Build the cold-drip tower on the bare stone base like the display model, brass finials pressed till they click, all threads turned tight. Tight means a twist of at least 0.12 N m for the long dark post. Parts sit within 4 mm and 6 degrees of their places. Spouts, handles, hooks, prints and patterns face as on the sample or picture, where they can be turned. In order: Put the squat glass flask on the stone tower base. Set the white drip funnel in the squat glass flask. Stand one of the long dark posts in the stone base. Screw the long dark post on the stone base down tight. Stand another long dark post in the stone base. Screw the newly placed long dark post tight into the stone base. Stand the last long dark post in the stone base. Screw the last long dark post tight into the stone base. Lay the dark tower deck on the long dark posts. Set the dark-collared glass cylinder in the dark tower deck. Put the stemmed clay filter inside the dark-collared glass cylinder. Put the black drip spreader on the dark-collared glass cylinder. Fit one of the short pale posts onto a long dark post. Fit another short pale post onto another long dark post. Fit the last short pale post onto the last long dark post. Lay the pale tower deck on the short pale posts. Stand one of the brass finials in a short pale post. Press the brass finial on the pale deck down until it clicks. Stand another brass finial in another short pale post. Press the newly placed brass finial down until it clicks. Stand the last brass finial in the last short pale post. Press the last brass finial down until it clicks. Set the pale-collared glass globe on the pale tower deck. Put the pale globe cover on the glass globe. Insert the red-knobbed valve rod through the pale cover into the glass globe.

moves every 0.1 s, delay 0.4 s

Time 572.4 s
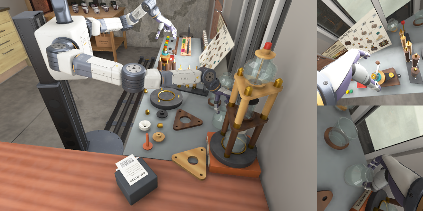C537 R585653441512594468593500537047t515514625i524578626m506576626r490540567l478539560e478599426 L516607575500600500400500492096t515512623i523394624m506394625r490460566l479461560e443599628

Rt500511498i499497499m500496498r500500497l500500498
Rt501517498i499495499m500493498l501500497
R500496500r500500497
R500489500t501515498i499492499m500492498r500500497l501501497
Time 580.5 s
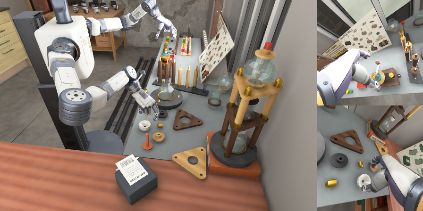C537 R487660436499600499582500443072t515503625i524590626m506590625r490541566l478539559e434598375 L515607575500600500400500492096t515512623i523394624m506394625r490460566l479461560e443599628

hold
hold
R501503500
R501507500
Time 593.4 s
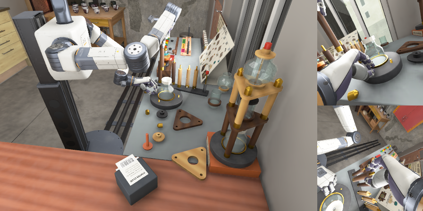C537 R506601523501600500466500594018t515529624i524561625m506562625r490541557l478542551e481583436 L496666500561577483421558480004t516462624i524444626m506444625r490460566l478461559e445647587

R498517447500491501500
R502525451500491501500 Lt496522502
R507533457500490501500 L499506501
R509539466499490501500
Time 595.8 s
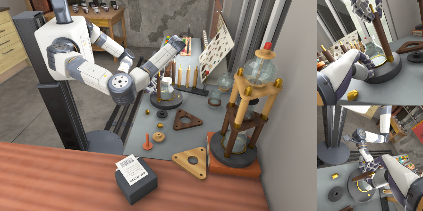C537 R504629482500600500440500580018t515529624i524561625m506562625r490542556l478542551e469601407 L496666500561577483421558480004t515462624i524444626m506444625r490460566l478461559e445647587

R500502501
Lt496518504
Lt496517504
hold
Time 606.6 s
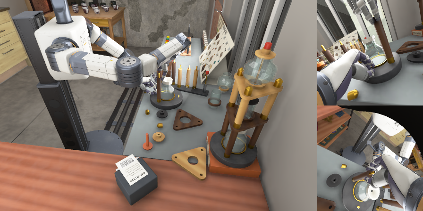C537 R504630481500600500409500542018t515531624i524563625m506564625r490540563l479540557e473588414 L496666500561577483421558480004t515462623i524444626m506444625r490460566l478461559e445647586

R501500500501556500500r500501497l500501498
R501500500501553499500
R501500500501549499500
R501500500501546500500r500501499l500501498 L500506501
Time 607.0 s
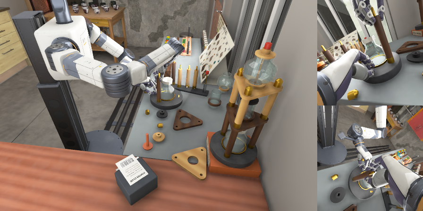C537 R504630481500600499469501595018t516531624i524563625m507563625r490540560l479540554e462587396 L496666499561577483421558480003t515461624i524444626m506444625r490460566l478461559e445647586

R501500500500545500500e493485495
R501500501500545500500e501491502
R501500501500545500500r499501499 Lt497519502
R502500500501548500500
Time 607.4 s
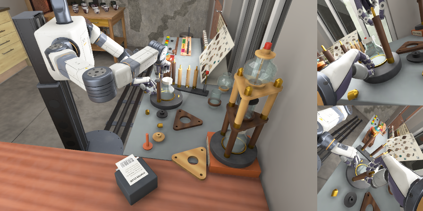C537 R504630481500600500538500592018t516530624i524563625m507563625r490541557l479541552e453583388 L496666499561577483421558480003t515461624i524444626m506444625r490460566l478461560e445647587

R502500500500552500500
R502500500500555500500 Lt496518503
R502500500500558500500e534490545 L499505500
R502500500500560500500t501511497i499494498m499495498r500501500
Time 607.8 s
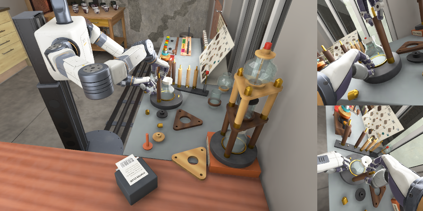C537 R504630481500600500585500553018t516530624i524563625m507563625r490542556l478542551e456580390 L496666500561577483421558480003t516462624i524444626m506444625r490460566l478461559e445647587

R501500500499560501500t500503500i500499500m500499500r500501500e530482553 L499506500
R501500501499554501500t500499500i500502500m500502500r500499500e522472552
R501500500498534501500t501497500i500504500m501504500r500499500e511472534
R501500500499507501500t501496500i500505500m500505500e500479512 Lt496517503
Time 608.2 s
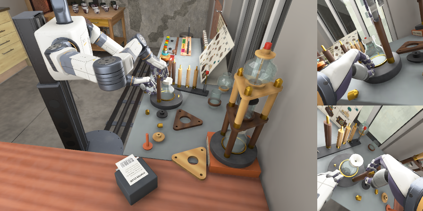C537 R504630481500600501598500480018t516530624i524562625m506562625r490542556l478542551e468577405 L496666499561577483421558480004t516462624i524444626m506444625r490460566l478461559e445647586

R500501499500477501500m500503500e489485485 Lt495517503
R500501499500456500500t500499500i500503500m500502500r500499502l500499501
R500501498500446500500m500501500r500498503l501498505
R500501499500444500500t499500500m500501500r500499506l500499504
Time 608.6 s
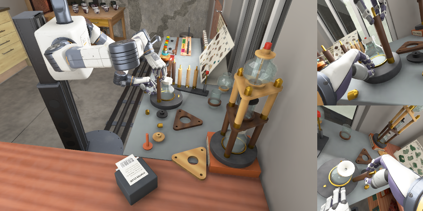C537 R504630481500600500570500428023t516527624i524565625m507566625r490542556l478542551e473568419 L496666500561577482421558480004t516462624i524444626m506444625r490460566l478461559e445647586

R500500499500444500500l500499503
R500500500500445500500r500500503l500499504
R500500500501448500500r500500502l501499504
R501500500501452500500r500500502
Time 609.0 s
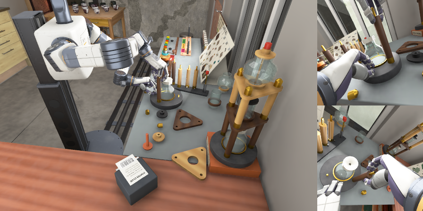C537 R504630481500600500598500479029t516525624i524569625m507569625r490540559l478540554e464568403 L496666499561577483421558480003t515462624i524444626m506444625r490460566l478461559e445647586

R502500499501454500500r500500502l501500502
R502501500501456500500r500500502e495506495
R502500500501457500500
R502500500500456500500r500500501e508525503
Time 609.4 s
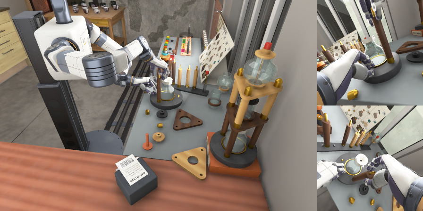C537 R504630481500600499582500557029t515525625i524569625m506569625r490540564l479539559e454574390 L496666499561577483421558480003t515462624i524444626m506444625r490460566l478461559e445647586

R501500500500454500500e516533511 L500506501
R501502500500451501500
R501501500500447500500
R501501501500445500500
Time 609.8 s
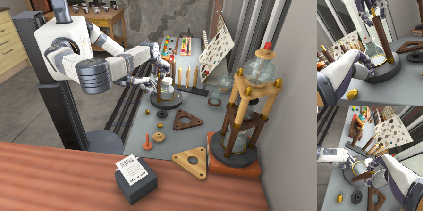C537 R504630481500600500543500591029t515525625i524569625m506569625r490540566l479539560e454579389 L496666499561577483421558480003t515461624i524444626m506444625r490460566l478461560e445647586

R501501501500443500500e531505539
R501501500500444500500e529497543 Le498501501
R501500500500444500500t500504500i500497500m500496500e527493545
R501500500499444500500t500506500i500495500m500495500
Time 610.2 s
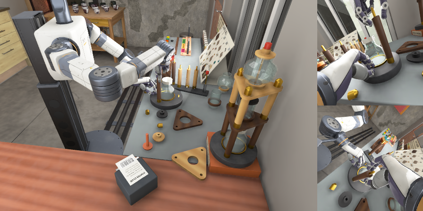C537 R504630481500600500475500597029t515525625i524569625m506569625r490540566l479539560e463588398 L496666499561577483421558480003t515462624i524444626m506444625r490460566l478461559e445647586

R502501500499446500500m500495500e519487543
R502501500499462500500t500505500i500495500m500495500 Lt495518503
R501500500499482499500t500499500i500495500m500499500e505488514 L500505501
R501500499t500505498i499497499m500498499
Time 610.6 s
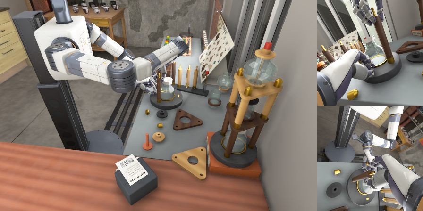C537 R504630481500600501414499552026t515527625i524568625m506567625r490540566l479539560e474587415 L496666499561577483421558480003t515461624i524444626m506444625r490460566l478461560e445647586

Rt501512496i499495498m500495497r500501498l500500498 Lt494518502
Rt501515496m500494497r500500497l501500497
R501500500499508500500t501512497
R501500499499528500500i499494498r500500497l501501497
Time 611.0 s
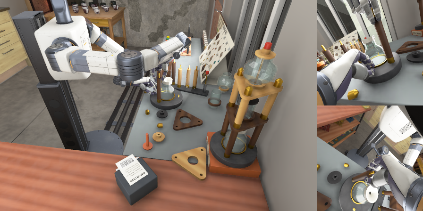C537 R504630481500600501401500510021t515528625i524564626m506564626r490540566l479539560e477583423 L496666499561577482421558480003t516462624i524444626m506444625r490460566l478461560e445647586

R501500499500546500500m499494498r500500497e485501465
R501500499500555500500l500500498
R501500499500556500500t502513496i499493498m499493497r500500497l500500498e475499455 Lt494516503
R501500500501556500500t502514496i499492498m500492497l500500498
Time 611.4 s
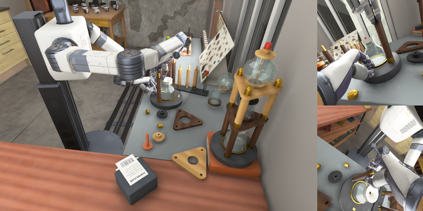C537 R505630481500600499403500525018t515531624i524564625m507564625r490540563l479539556e476583420 L496666499561577482421558480004t515462624i524444626m506444625r490460566l478461560e445647586

R501500500501557499500t502515496i498491498m500491497r500501497l500501498e469492458
R501500500501557499500t501515495m500492497l500501498 Le501499500
R501500500501554500500i498491497
R501500500501550500500r500501499l500501499 Lt495517502
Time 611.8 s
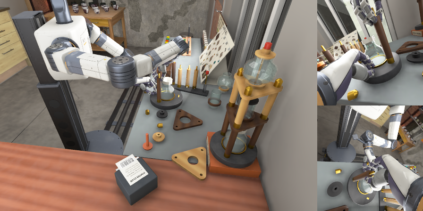C537 R505631481500600499447501585018t515531624i524564625m506564625r490540559l479540554e467583403 L496666499561577482421558480003t515462624i524444626m506444625r490460566l478461560e445647586

R501500500500545499500e482481486
R501500500500542499500
R501500500500541500500r499501499l500501499
R502500500501541500500e498480504 L499506501
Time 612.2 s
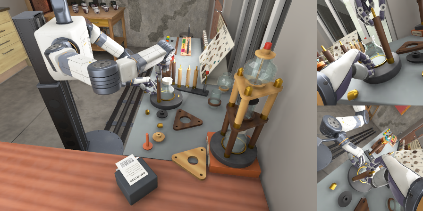C537 R504631481500600499519501598018t516531624i524564625m506563625r490541557l478541552e456578391 L496666499561577482421558480004t515462624i524444626m506444625r490460566l478461560e446646586

R502500500500542500500
R501500500500544500500 Lt495516503
R501500500500547500500e517487522 Lt495516503
R502500500500551500500
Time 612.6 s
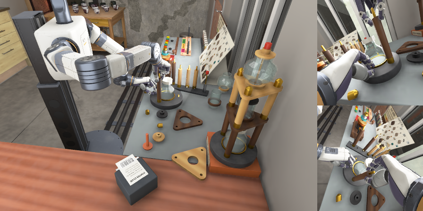C537 R504631481500600499563500577018t516531624i524564625m506563625r490542556l478542551e452570389 L496666499561577482421558480004t515462624i524444626m506444625r490460566l478461560e446646586

R502500500500555500500e528483541
R502500500500556500500
R502500500500556500500e527488550
R501500500499557500500 L500506501
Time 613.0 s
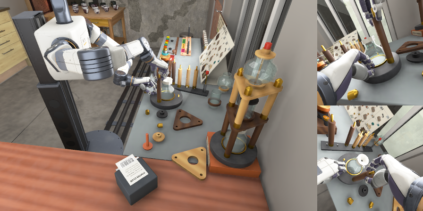C537 R504631481500600500596500527018t516531624i524564625m506563625r490542556l478542551e458564397 L496666499561577483421558480003t515462624i524444626m506444625r490460566l478461560e446647586

R501500499499557500500t500509498i500496499m500497499e522498549
R501501500499557501500t500501500i500499500m500499500e516492546 Lt494516503
R501500500500547501500t500498500i500502500m500502500
R501500500500527500500t501497500i500505500m500504500 Lt493515502
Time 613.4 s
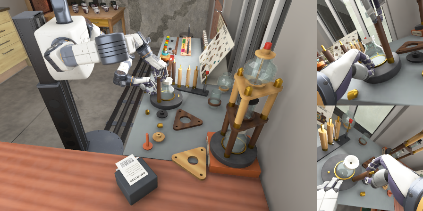C537 R504631481500600501588500452018t515530624i523563625m506562625r490542556l478542551e469560416 L496666499561577482421558480003t516462624i524444626m506444625r490460566l478461560e446647586

R501501500500499501500t501497500m500504500
R501501500500470501500i500502500m500503500 Lt493516502
R500501500500451501500
R499500500501443500500i500501500m500502500r500500503l500498503
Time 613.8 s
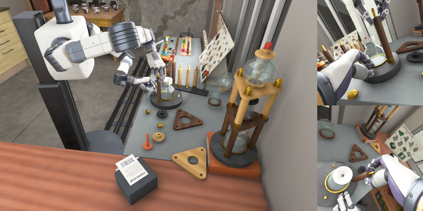C537 R504630481501600500537499407022t514527625i524564625m506564625r490542556l478542551e474559429 L496666499561577482421558480003t516462624i524444626m506444625r490460566l478461560e446646586

R500501500501442500500r500499504l500499503e477502451
R500501500500443500500r500498507l501498506
R500500500500442500500r500500504l501499502 L500506502
R500500500500442501500r500500504l500500502e469516450
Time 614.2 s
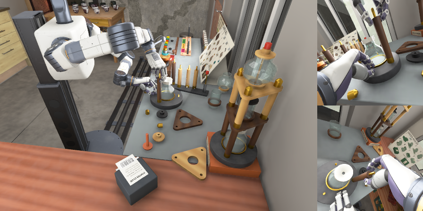C537 R504631481500600500579500439028t515525625i524567625m506568625r490542557l478542551e470559418 L496666499561577482421558480003t516462624i524444626m506444625r490460566l478461560e446646586

R501500499501445500500l500500502 Lt493516503
R501501500501450500500r500500502e477512471
R501501500501455500500r500500502
R502500501501459501500l501500501 Lt493517502
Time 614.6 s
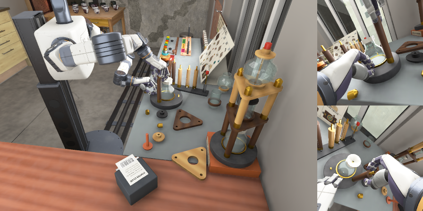C537 R504631481500600499599501514029t515525625i524569625m506569625r490541563l478540556e459563399 L496666499561577482421558480003t516461624i524444626m506444625r490460566l478461560e446647586

R502500500501461501500r500499501l501500501
R502500500501461500500e503519497
R502501500501459500500l500499501
R501501500500457500500 Lt492517502
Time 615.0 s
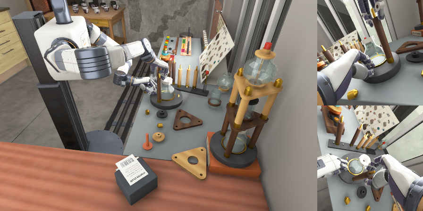C537 R504631481500600499575501566029t515525625i524569625m506569625r490541565l478540558e452567390 L496666499561577482421558480003t516461624i524444626m506444625r490460566l478461560e446647586

R501501500500454500500
R501500501500450500500
R501501501500445500500
R501501501500442500500e531509538
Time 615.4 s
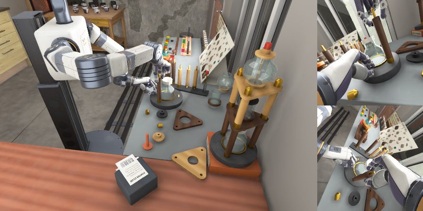C537 R504631480500600500522500598029t515525625i524569625m506569625r490540566l478539559e455575391 L496666499561577482421558480003t515462624i524444626m506444625r490460566l478461560e446647586

R501501501500441500500
R501500501500442500500e528500546
R501501501499442500500t500506500i500496500m500496500
R501500500499442500500
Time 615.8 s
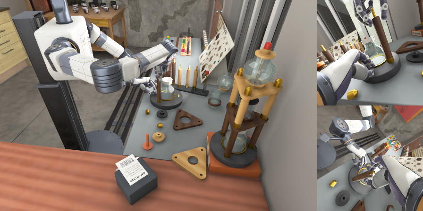C537 R504631481500600500451500587029t515525625i524569625m506569625r490540566l478539559e465581401 L496666499561577482421558480003t515462624i524444626m506444625r490460566l478461560e446647586

R501500501499448500500m500495500e515493539
R501500500499466500500t499500499i500496500m500495500
Rm500495500
R501501499t499500500i500496501m500501500
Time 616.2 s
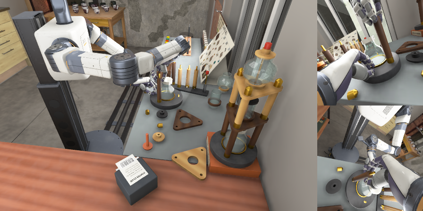C537 R504631481500600501407500536024t515527625i524567625m506567625r490540566l478539559e475582419 L496666499561577482421558480003t515462624i524444626m506444625r490460566l478461560e446647586

R502501499499500499500t500504499i499500500m500499499
Rt501511498i499498499m500496498r500500498l501501499
Rt502515496i499495498m500492497r500500497l501501497
R501500500499502500500t502518495i499491497m500489496
